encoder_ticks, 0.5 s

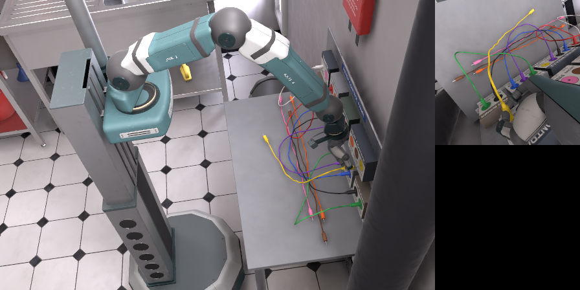R joints 16 59 84 20 -121, 654 -213 248, 37 -65 -67, -1 72 -70, 2, tips 18 34 106, 18 58 108, 7 45 63. Torso joints 900. Camera 326 -975 1359, -4 64 -76, 99 -9 -13
2234,2714,3001,2278,672,2,18,34,106,18,58,108,7,45,63,900

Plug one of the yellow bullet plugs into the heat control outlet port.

2230,2726,2979,2283,645,0,18,38,104,19,54,106,7,45,64,900
